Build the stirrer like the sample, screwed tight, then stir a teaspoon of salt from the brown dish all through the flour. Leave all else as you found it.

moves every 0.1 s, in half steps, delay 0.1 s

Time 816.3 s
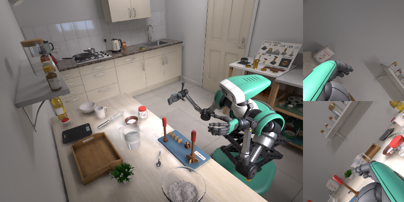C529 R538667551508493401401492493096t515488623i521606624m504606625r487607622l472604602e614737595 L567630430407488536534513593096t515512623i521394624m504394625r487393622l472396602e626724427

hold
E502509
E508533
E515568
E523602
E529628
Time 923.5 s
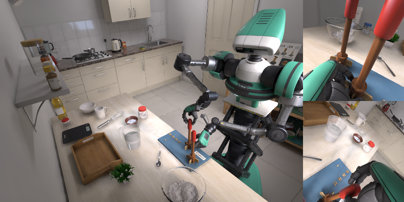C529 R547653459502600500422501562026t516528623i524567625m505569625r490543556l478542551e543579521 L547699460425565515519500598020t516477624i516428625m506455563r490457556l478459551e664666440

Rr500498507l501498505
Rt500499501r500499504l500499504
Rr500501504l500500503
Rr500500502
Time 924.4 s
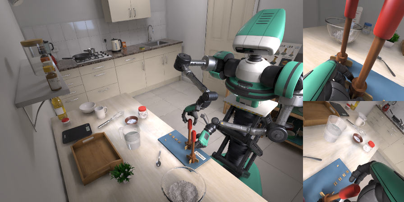C529 R547653459501600500422501562038t515520624i524573625m506574625r490541565l479539559e543579521 L547699460425565515519500598020t516477624i516428625m506455563r490457556l478459551e664666440

Ri500502500m500502500 Lt500501500i500499500
Lt500501500i501498500
Lt500501500i501498500
Lt500502500i500498500
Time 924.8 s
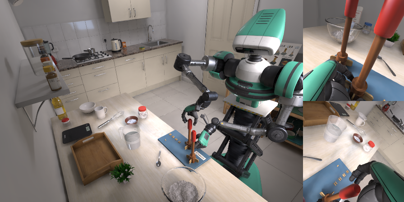C529 R547653459502600500422501562042t515518624i524575625m506576625r490540566l479539559e543579521 L547700460425565515519500598025t516480624i516425625m506455563r490457556l478459551e664666440

Lt500510499i500492500m500501504r500501502l500501501
Lt499509500i499491500m500500506r500502506l500502505
Lt499506500i499493500m500500506r500501504l500501504
Li499499500m500500506r500503505l501501506
R500494500t500497500i500503500m500503500e503490500 L503496500t499501500i499500500m500501505r500502504
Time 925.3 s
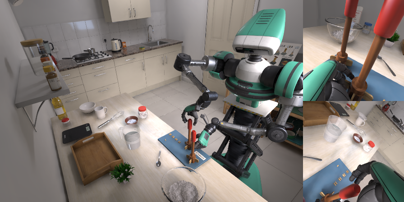C529 R547653459502600500422501562042t515518624i524575625m506576625r490540566l479539559e543579521 L547700460425565515519500598037t516489624i516417625m506456568r490459560l478460554e664666440

R501484501e507476498 L508490500m500501504l501501504
R503468500t500497500e510464501 L518478498i500499500r500500502l500500502
R503454500e511458505 L530466495m500500501r500500502
R501442499e516450507 L538456492l500500501
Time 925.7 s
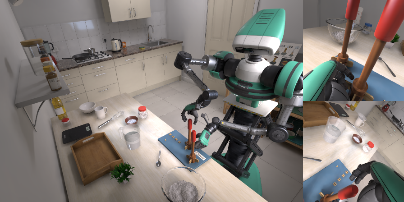C529 R547650459501600500422501562047t515516624i524578625m506578625r490540566l479539559e544575521 L549697460425565515519500598037t515489624i515417625m506457573r490461564l479461559e666666440

R500436500e519446509 L545450487500496500500r500499501
R500442500499500499500e517456508 L552450483500488494500r500499501
R500456500e512470508 L564454475500476486500
R500472500e509478505 L575458464499462480500
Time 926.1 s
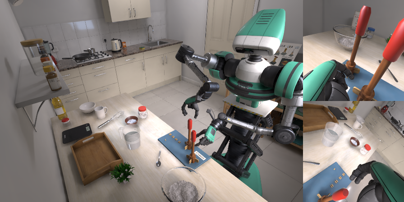C529 R547639459502600500422501562048t515515624i524578625m506579625r490540566l479539559e548565523 L558688457426566512516500599038t515490624i515417625m506457574r490460566l479461560e672667437

L585466451498448473500
L589470444499440469500
R500500500 L590470442499436466500e481506540
L592472444499436469500e489506556
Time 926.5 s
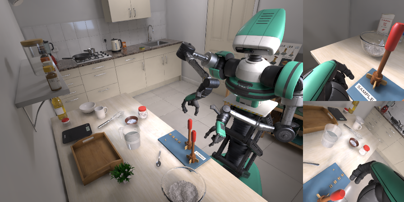C529 R547635459502600500422502563048t515515624i524578625m506579625r490540566l479539559e549563523 L574681447437577491485500599038t515490624i515417625m506457574r490460566l479461560e675668443

L593472442496440475500e511506590
L599480439493446487500e543502601
L606486437487454505500e574494576
L608490435481462520500e600490531
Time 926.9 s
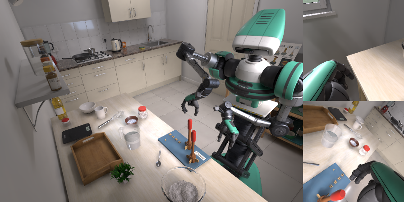C529 R547635459502600500422502563048t515515624i524578625m506579625r490540566l479539559e549563523 L593677434459586469448507585038t515490624i515417625m506457574r490460566l479461560e678669457

L608494432477468530500e616482494
L605496432476472535500e621474491
L600496435476476535500e618462509
L586498447480480530500e599458530
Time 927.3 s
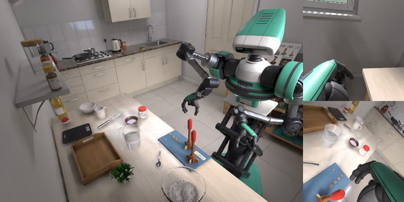C529 R547635459502600500422502563048t515515624i524578625m506579625r490540566l479539559e549562523 L615675420454572448429505570038t515490624i515417625m506457574r490460566l479461560e699665459

L563498463485484522500e566464529
L538498478490490513500e536478517
L517498488495494506500e514490505
hold
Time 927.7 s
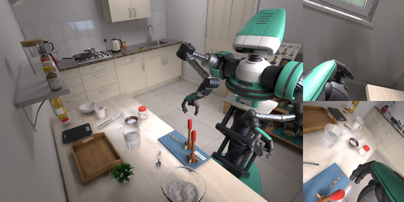C529 R547635459502600499422502563048t515515624i524578625m506579625r490540566l479539559e549563523 L628673411450558436421500562038t515490624i515417625m506457574r490460566l479461560e715658464

hold
hold
hold
Rt500497500i499504501m500496499
Rt500490501i497512502m499481489
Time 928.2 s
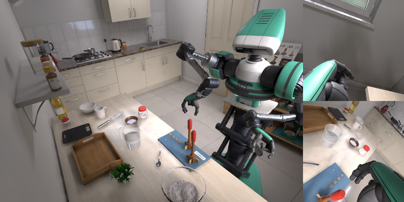C529 R547635459502600500422502563048t515515624i524578625m506579625r490540566l479539559e549563523 L629673410450558435421500561038t515490624i515417625m506457574r490460566l479461560e715658464

Rt500480501i495519501m499472474
Rt500477498i493520498m500471459
Rt500482498i495516497m499483465
hold
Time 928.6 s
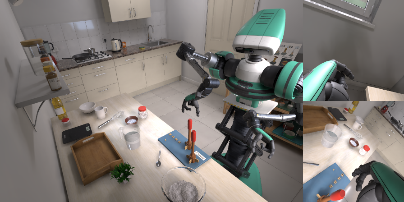C529 R547635459502600500422502563061t515497625i521596627m505551600r490540566l479539559e549563523 L629674410450558435421500561038t515490624i515417625m506457574r490460566l479461560e715658464

Ri497504498m501498492
Rm501499494
Ri499500500m501500495
R497500500500498500500t500508502i500491502
